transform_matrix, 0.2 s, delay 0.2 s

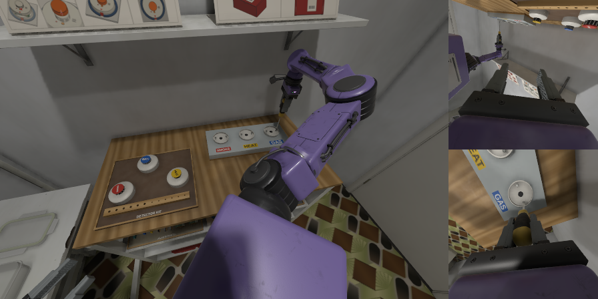R 123 -797 212, 0 0 -100, 47 -88 0, 30. L 396 80 193, 0 -100 -6, 100 0 -1, 60. Base. Head -62 49. Camera 87 -70 647, 30 -58 -76, -89 -46 0
right matrix: 0.884 0.468 0.004 0.123 0.468 -0.884 0.004 -0.797 0.005 -0.001 -1.000 0.212; gripper: 0.030
left matrix: -0.006 1.000 0.004 0.396 0.057 0.004 -0.998 0.080 -0.998 -0.006 -0.057 0.193; gripper: 0.060
base: 0.000 0.000 0.000
head: -1.091 0.856

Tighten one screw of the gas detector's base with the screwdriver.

right matrix: 0.123 0.992 0.002 0.122 0.992 -0.123 0.006 -0.798 0.006 0.001 -1.000 0.213; gripper: 0.020
left matrix: -0.006 1.000 0.003 0.396 0.057 0.004 -0.998 0.081 -0.998 -0.005 -0.057 0.194
